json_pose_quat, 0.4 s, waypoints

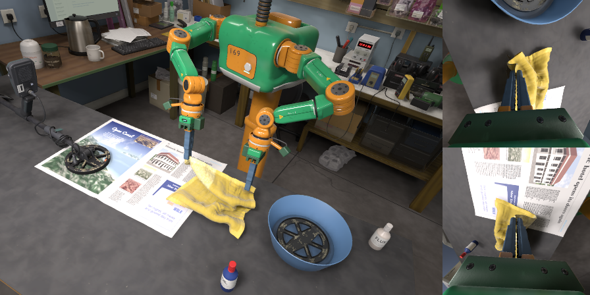R 421 71 119, 22 19 -96, -91 -31 -27, 2. L 339 272 83, 24 12 -96, 91 31 26, 3. Camera 898 605 721, -61 -50 -61, -70 71 11
{"right": {"position": [0.421, 0.071, 0.119], "rotation": [0.140, -0.808, 0.572, -0.035], "gripper": 0.002}, "left": {"position": [0.339, 0.272, 0.083], "rotation": [0.060, 0.576, 0.807, 0.120], "gripper": 0.003}}

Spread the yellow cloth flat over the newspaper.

{"right": {"position": [0.469, 0.037, 0.171], "rotation": [0.174, -0.804, 0.565, -0.061], "gripper": 0.000}, "left": {"position": [0.390, 0.250, 0.160], "rotation": [0.085, 0.571, 0.802, 0.154], "gripper": 0.000}}
